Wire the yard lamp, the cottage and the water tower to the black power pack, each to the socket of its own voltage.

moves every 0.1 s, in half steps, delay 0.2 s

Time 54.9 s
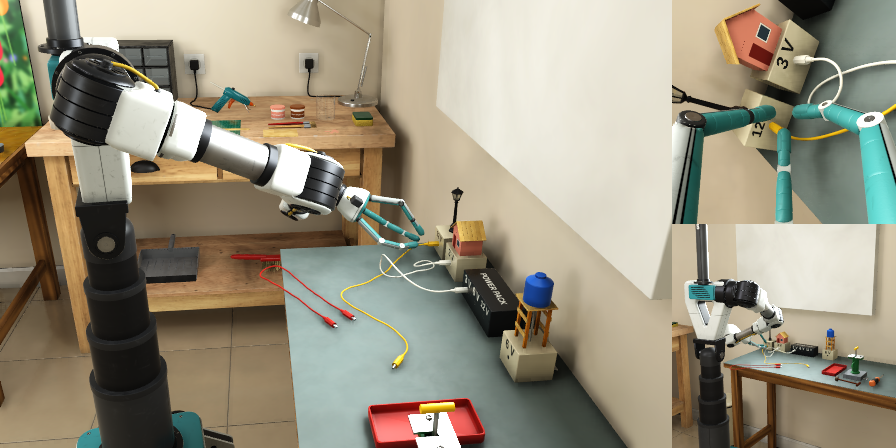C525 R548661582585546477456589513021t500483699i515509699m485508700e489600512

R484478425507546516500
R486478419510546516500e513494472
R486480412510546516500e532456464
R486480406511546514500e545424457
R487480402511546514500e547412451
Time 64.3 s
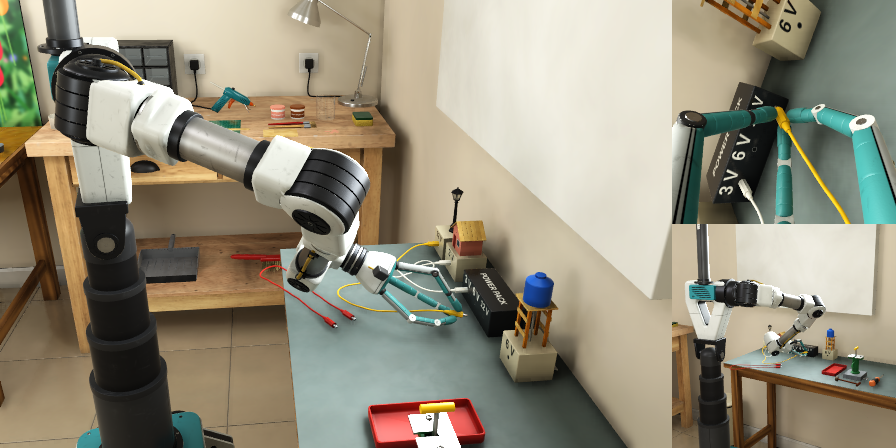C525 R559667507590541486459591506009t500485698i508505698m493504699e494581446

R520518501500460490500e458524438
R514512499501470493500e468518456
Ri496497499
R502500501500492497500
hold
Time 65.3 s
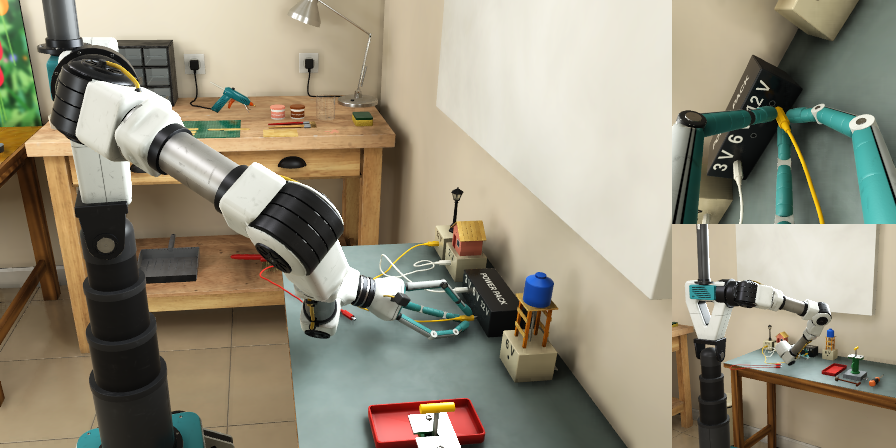C525 R564670509593535511466594496008t500485698i508505698m493504699e486586434

R510496503e491510492
R512496502e489512491
R512496502e491512492
R512496502e492512494
R506498502m504497498e494510495
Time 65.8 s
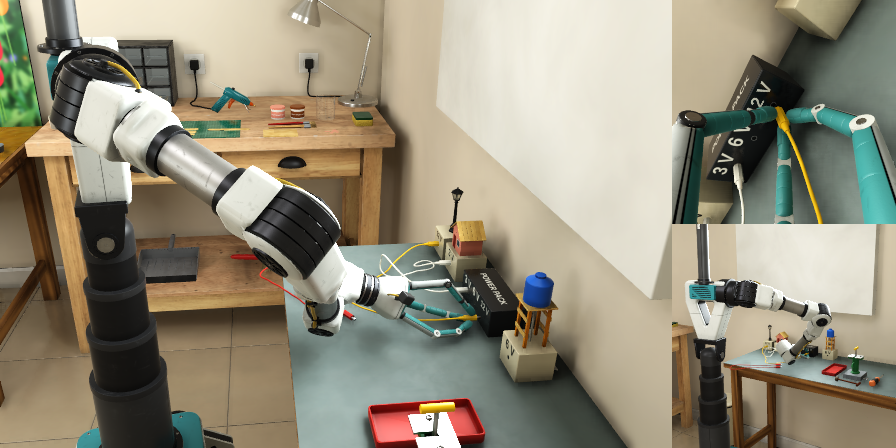C525 R566670509593536511464593496008t500485698i508505698m493504699e485587433

hold
hold
hold
Ri497498499
Rt500505499i494496498m507496497
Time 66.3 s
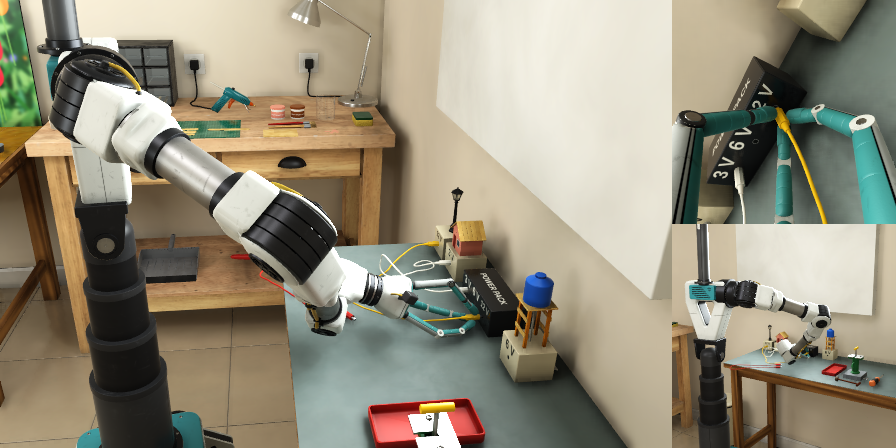C525 R567670509593536511465593496008t500485698i507505698m494504699e484589432

R502496501t500513496i484490493m517490492
R506496502t500522491i473484486m528484485
R509496502t500524490i472483484m529483483
R513496503m528482484
R516496503t500521492i473481485
R519496502m528481484
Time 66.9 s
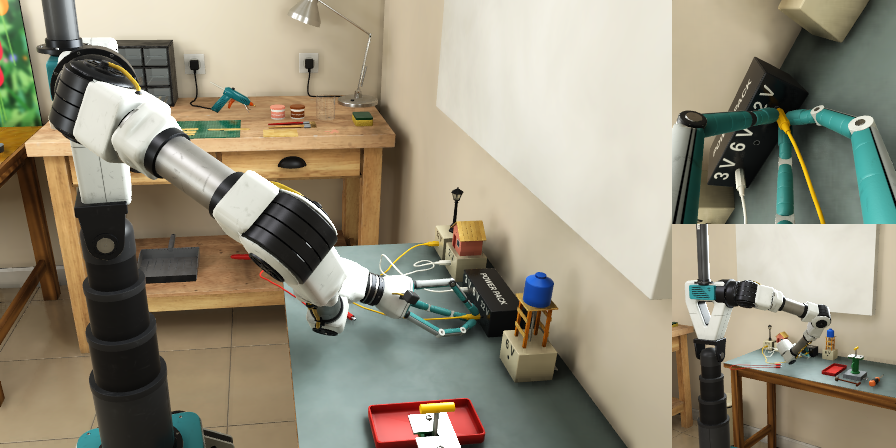C525 R568670510593536511465593496004t500488697i505505697m496505698e484589433

R523498500
R524498502
R523498500
R523500500i473482484
hold
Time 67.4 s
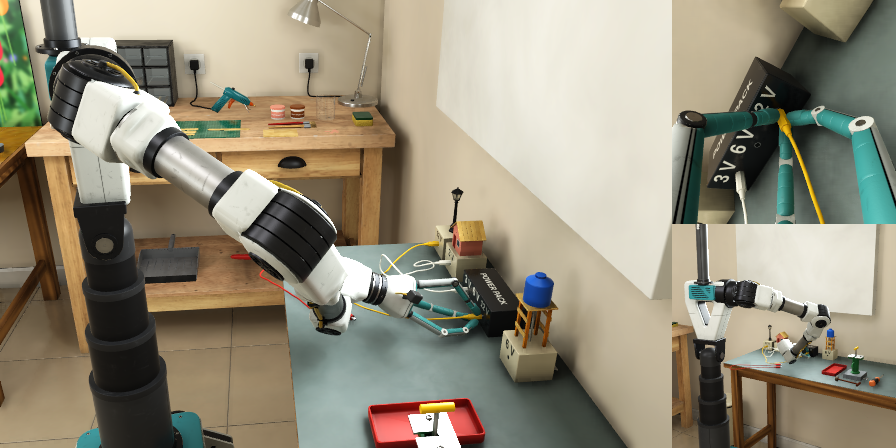C525 R569670510593536512464593496005t500489696i505506697m496506698e485589433

R521502499
hold
hold
R513502497
hold
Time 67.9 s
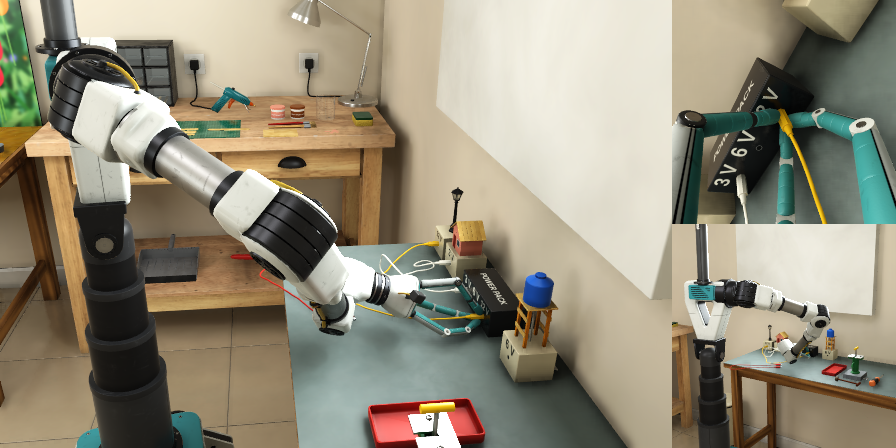C525 R571670510593535512465594496004t500489695i504507697m496505698e485589434

hold
R508502499t500514496i481484490m521485489
R506500499t500510498i486487493m516488492
R502498501t500507499i490489495m512491494
R497498500t500505500i492491496m509493496
R494498501t500504500i494493497m507494497
R490498500t500503500i495494498m505495498
Ri496495498m504496498
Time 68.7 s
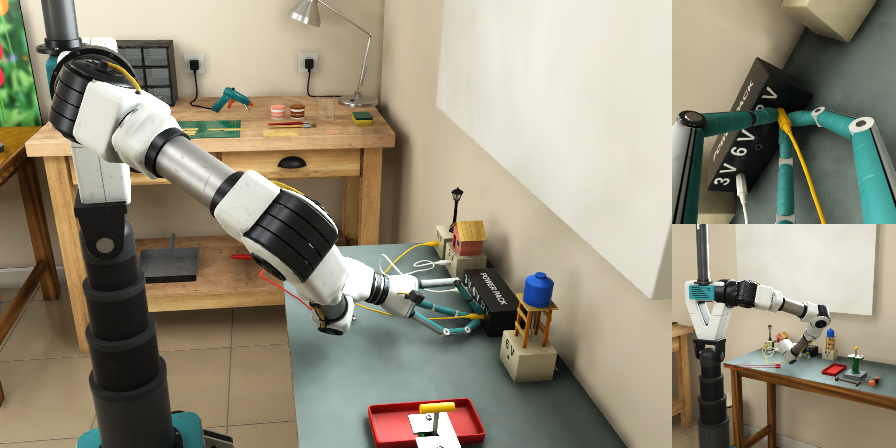C525 R570670510593536511465593496006t500487697i505506698m496505698e485589433

Rt500502500i498497499m502497499
Rt500501500i499498499m500499499
Ri500498499
hold
Rt500501500m501499500
R492496501i500499500m501500500
R489496501t500499500i500501500m499500500
R480496499i501501500m499501500
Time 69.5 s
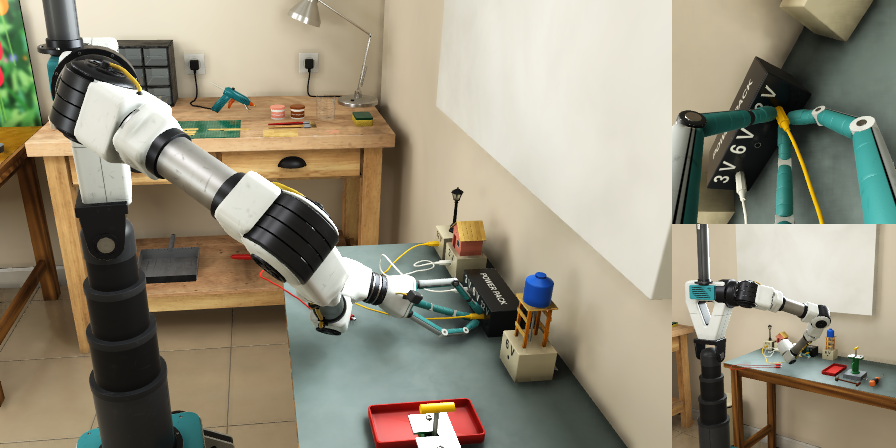C525 R569670510593536511465593496008t500485698i506506698m494504698e484589433

R473494499t500498500i502501500m498501500
R466488498
R462478500500502500500i503501500m497501500
R462464503501512508500i505501501m494503501e501484493
R461456507501522518500t500500501i505501501m494503501
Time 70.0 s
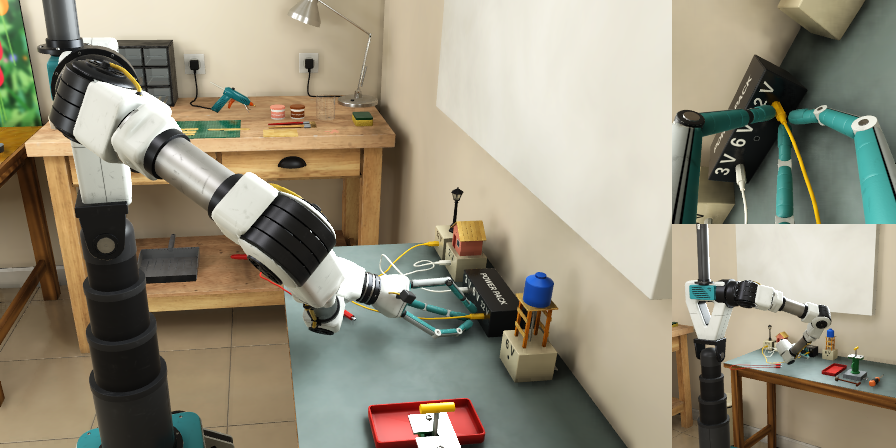C525 R565669510593536511464593496013t500483699i508508698m492506698e483589431

R453450513499530527500t500501501i504501501m495502501
R441452519499534533500
R429454525501536534500i502500500
R419458527502538532500t500499500
R411464531505538532500t500499500
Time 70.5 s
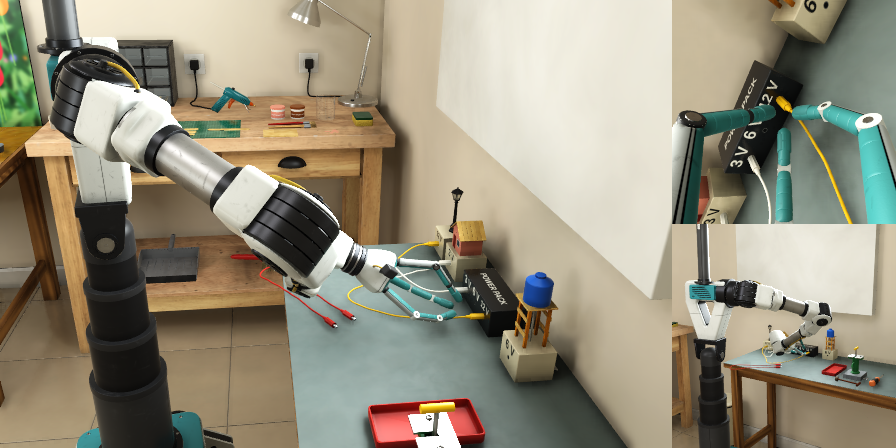C525 R555661510586550496450586504021t500483699i514509699m486508700e486585434

R407468533505538532500e527504553
R403474534508536532500e524508553
R401476536509536530500e521512553
R403484534512538530500e515520548
R405488534513538531500e516508544
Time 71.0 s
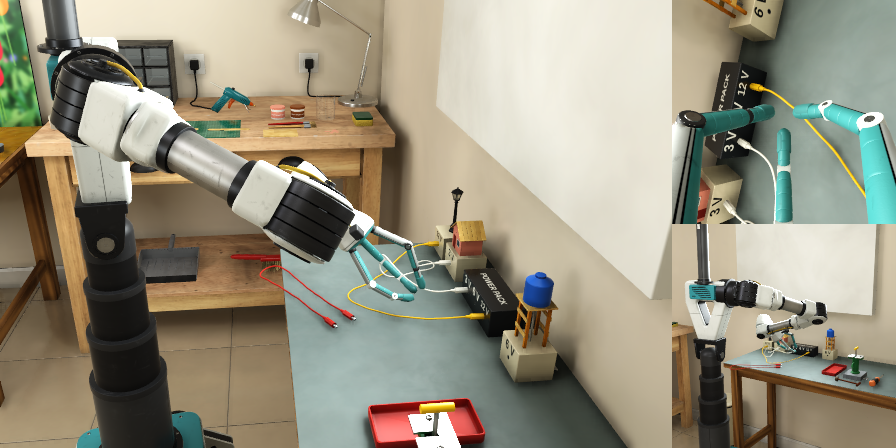C525 R535656515568570477434572523022t500482700i515509699m485508700e491587445

R412494532515538530500e520488539
R416498530516536528500e522468533
R426504528517536527500e522456523
R434512524520536526500e518452509
R448518517523538526500e509458495
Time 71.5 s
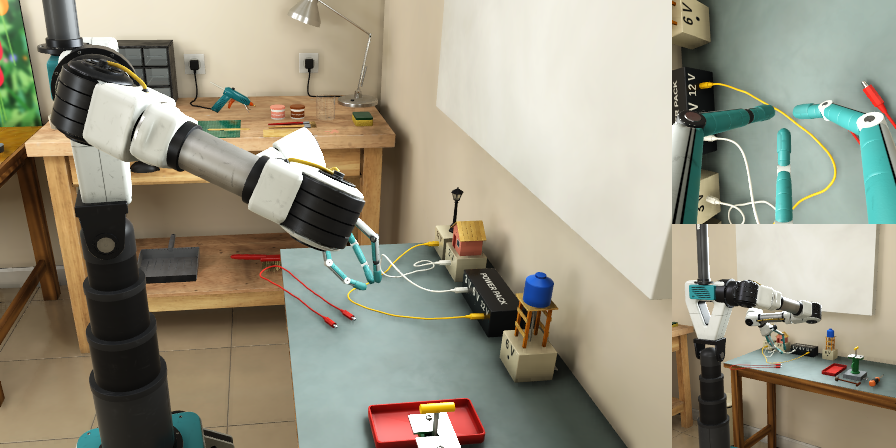C525 R514656521544585470430553548022t500482700i515509699m485508700e496585454

R460522511521536525500e499478479
R477520507519532521500
R486516504516522515500
R495510503509514508500
R497504500505506504500
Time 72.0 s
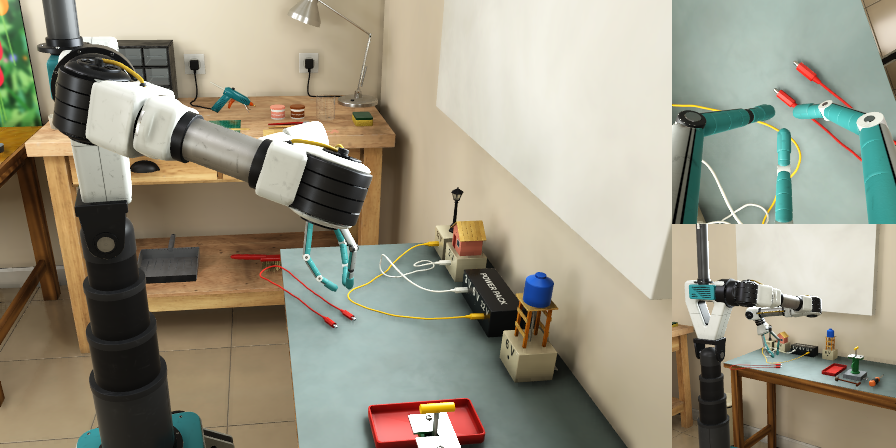C525 R503660525522594475438533571022t500482700i515509699m485508700e496580452

R499500502
hold
hold
hold
R507522488500498500500
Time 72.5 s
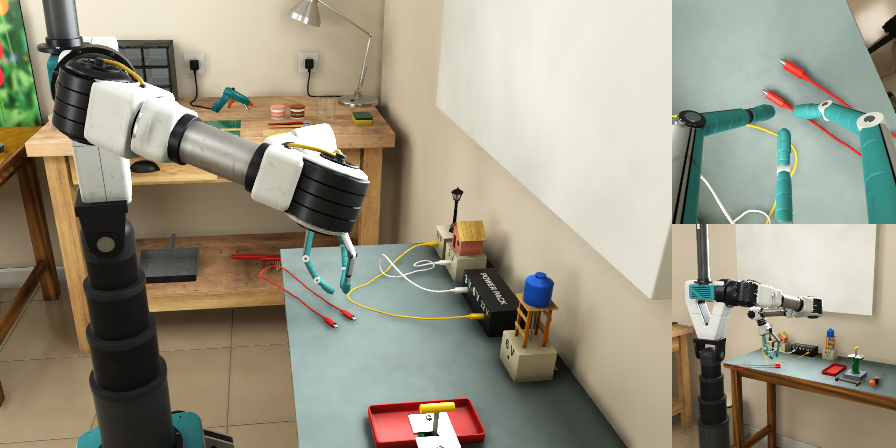C525 R503662525518596477441529575022t500482700i515509699m485508700e496581451

R515546476
R516556474500498500500
R509548482
R504532495
R498522499
R502512494
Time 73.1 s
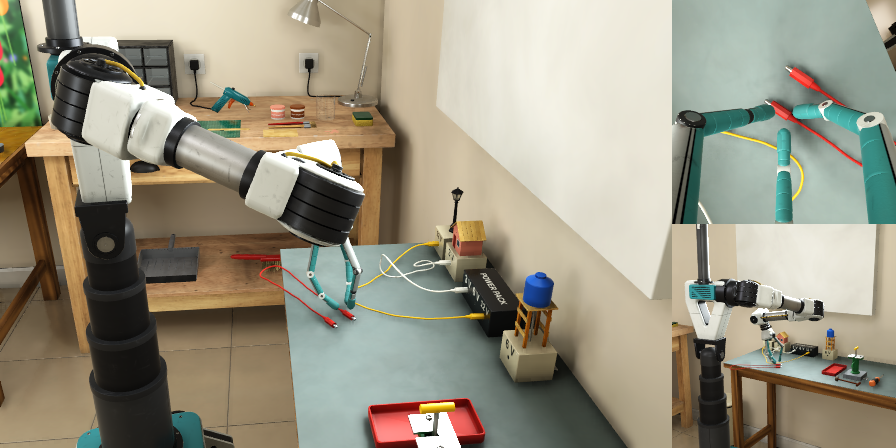C525 R506670521518596477440529574022t500482700i515509699m485508700e493584448

R508504491
R506502489
hold
hold
hold
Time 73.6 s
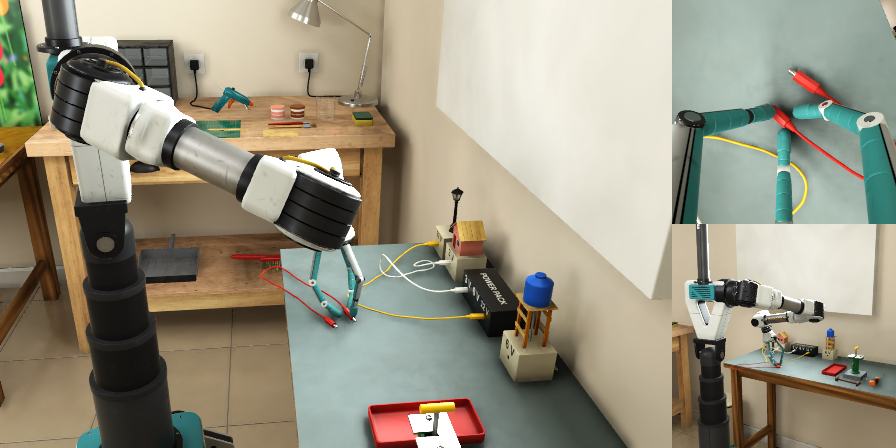C525 R507673520518596477440529574022t500483699i515509699m485508700e493585447

hold
R498500499i498499500m503498500
R500500497498500499500i496498500m504497500
R498500499494500495500m505497500
R499500502488500490500i496497500m505498500
R495500506481500485500i496497500m505498500
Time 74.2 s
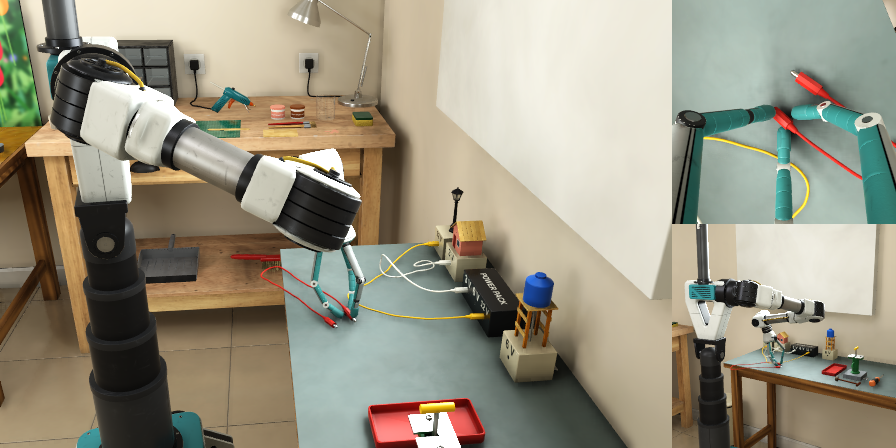C525 R507673519519595476440530574017t500483699i512507699m489506700e493585447

R494500508478500482500i496497500m501500500e518508554
R492500507477500481500t500504499i496499498m504498498e522498564
R494500508475500480500t500508498i491496496m510495496e526484570
R494500508475500480500t500510497i488494495m513493495e527476578
R494498508475500480500e524474579
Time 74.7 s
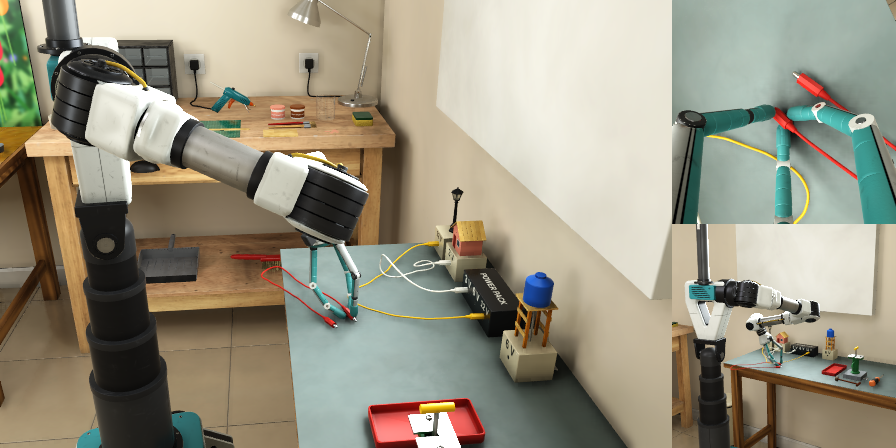C525 R507673519530588463445548568011t500485699i510505699m491504699e497586459

R495498506483500486500t500506498m512494495e516482554
Re507490526
Ri489496496
Rm511495495
R497498500
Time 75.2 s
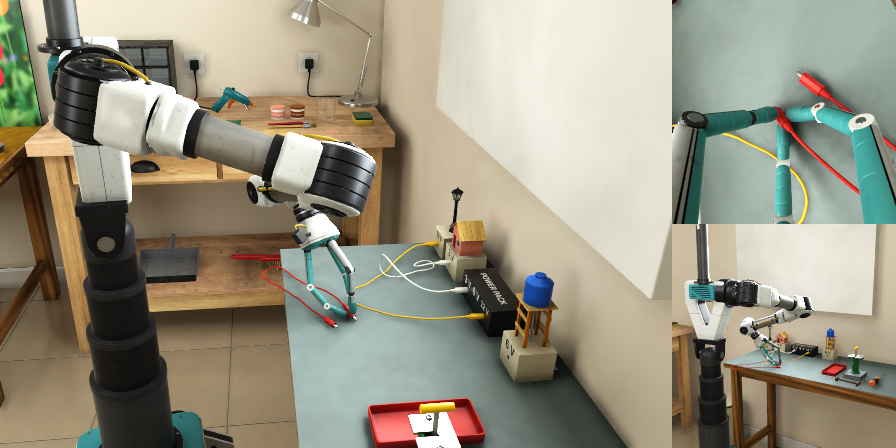C525 R507672520538580453450560562008t500486698i509504699m492504699e500582470

hold
hold
R497484500497492497500t500505499i491497497m510496497e508474506
R500468500492484494500t500504498i492497497m508497497e513454516
R510450500489472488500t500503499i493498498e515442520
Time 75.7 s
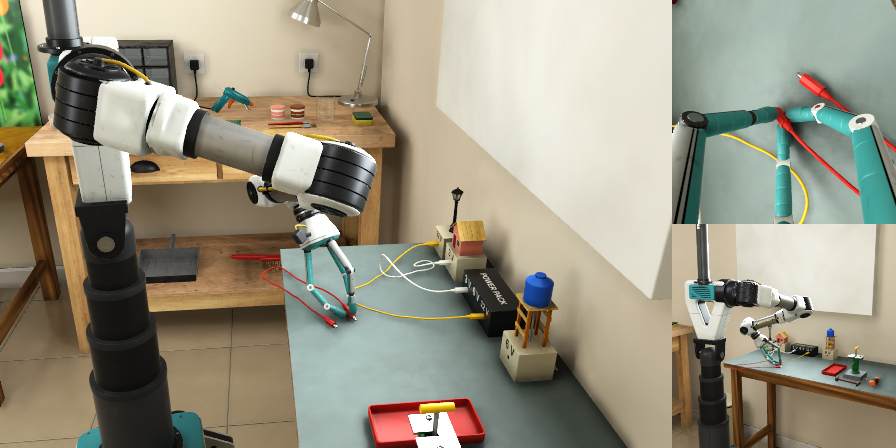C525 R507672519539580454449560561008t500486698i509504699m493504699e500582470

R523444500484464485500i494498498
R540448499484460482500m507498498
R552456499484458482500t500502500
R567468500485458480500t500502499m506498498
R577480498486458479500e500476474
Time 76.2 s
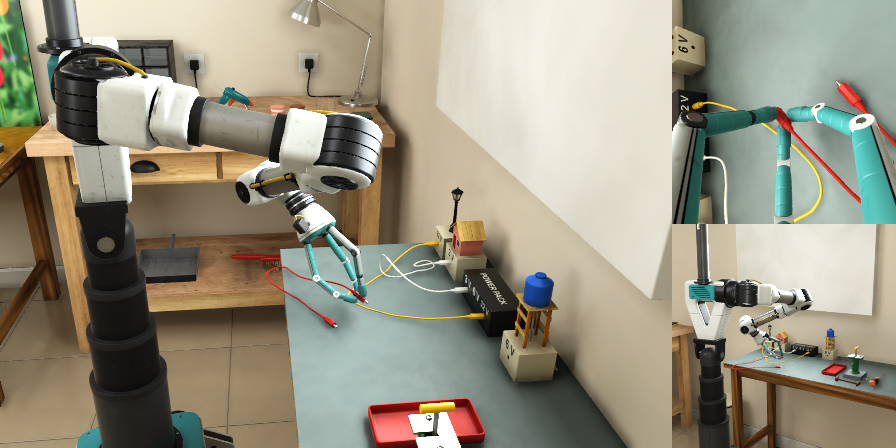C525 R515661519558570458443571541009t500486698i509505699m493504699e503571473

R585492497488458477500
R592502497490456477500e494496457
R597510498492456475500t500502500i495498498e488520436
R598520497493456477500e477548417
R597528494495458475500e471558412
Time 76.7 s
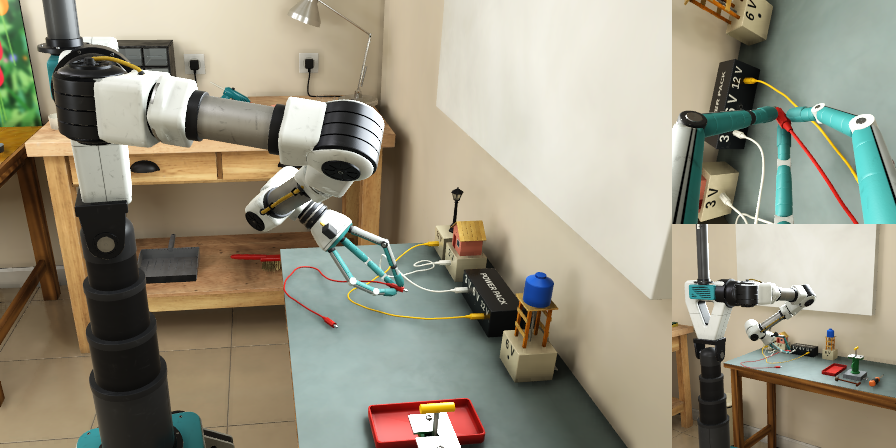C525 R535659520579556475447583517009t500486698i509504699m493504699e502568467

R596534496497456475500e467556417
R592542497499456473500e465556425
R584546498499456476500e463556431
R564540498501464480500m505497498e468548448
R542530498501474486500e475536461
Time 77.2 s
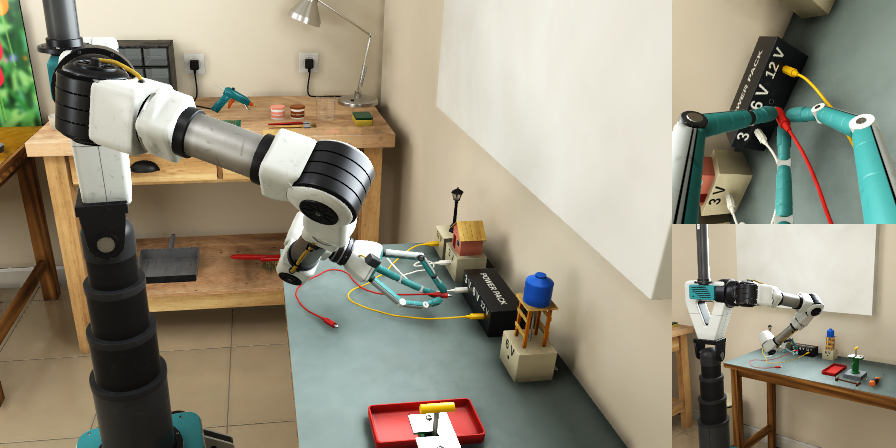C525 R556666521592540500460592500009t500486699i508504698m493504699e496580451

R520518501502484491500
Rt500504499i495497498m506497498
hold
hold
R503496503499498502500
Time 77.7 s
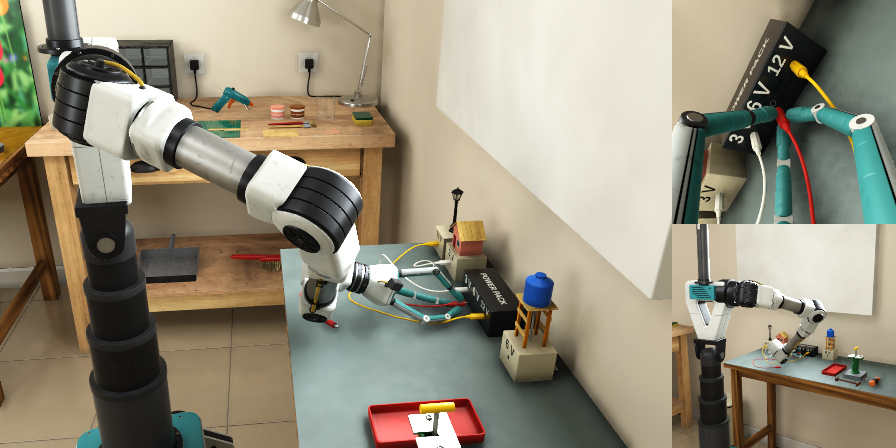C525 R562670522593534512466594496009t500486699i508504698m493504699e493585447

R509496502499496504500e493500487
R513496503e491504482
R512496502e488512483
R510498503e490514490
R512496502e490514490
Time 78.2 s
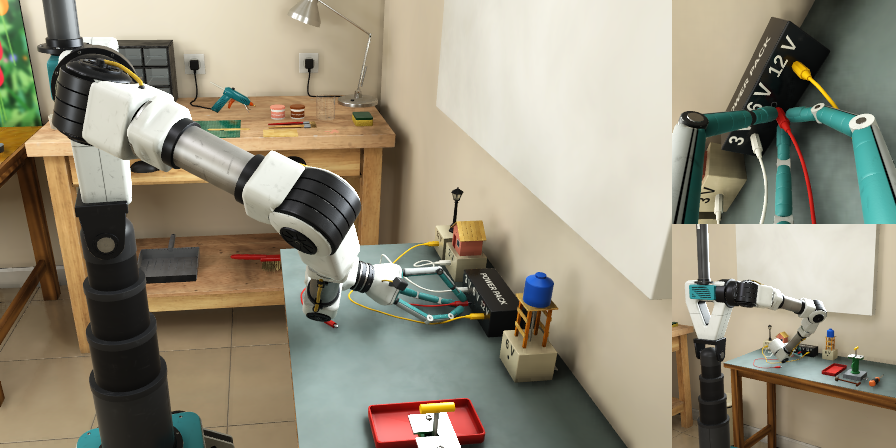C525 R564670522592536513464593495008t500486699i508504698m493504699e492585445

hold
hold
hold
R500498503
hold
